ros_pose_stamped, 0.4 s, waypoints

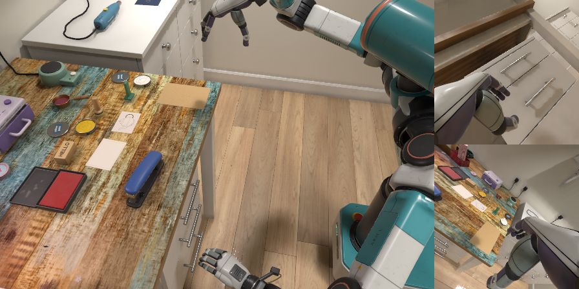R 619 -84 642, 0 0 -100, 100 0 0, 93, tips 15 -10 122, 21 103 119, 4 105 123, -13 105 119, -28 101 98. L 574 296 113, 68 -32 -67, -61 28 -75, 45, tips 15 -18 122, 21 -77 123, 4 -77 123, -13 -78 120, -28 -79 107. Camera 464 730 1119, 14 -66 -73, -98 -21 -1
right_pose: {position: {x: 0.6186, y: -0.0844, z: 0.6420}, orientation: {x: -0.707, y: -0.707, z: 0.001, w: 0.000}}
right_gripper: {position: 0.0931}
right_thumb: {thumb_x: 0.0148, thumb_y: -0.0097, thumb_z: 0.1220}
right_index: {index_x: 0.0213, index_y: 0.1034, index_z: 0.1191}
right_middle: {middle_x: 0.0039, middle_y: 0.1051, middle_z: 0.1229}
right_ring: {ring_x: -0.0126, ring_y: 0.1054, ring_z: 0.1195}
right_little: {little_x: -0.0284, little_y: 0.1015, little_z: 0.0984}
left_pose: {position: {x: 0.5741, y: 0.2956, z: 0.1135}, orientation: {x: -0.493, y: 0.768, z: -0.345, w: 0.218}}
left_gripper: {position: 0.0445}
left_thumb: {thumb_x: 0.0148, thumb_y: -0.0178, thumb_z: 0.1221}
left_index: {index_x: 0.0213, index_y: -0.0774, index_z: 0.1233}
left_middle: {middle_x: 0.0041, middle_y: -0.0772, middle_z: 0.1232}
left_ring: {ring_x: -0.0127, ring_y: -0.0782, ring_z: 0.1196}
left_little: {little_x: -0.0277, little_y: -0.0793, little_z: 0.1069}

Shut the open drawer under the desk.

finished: true
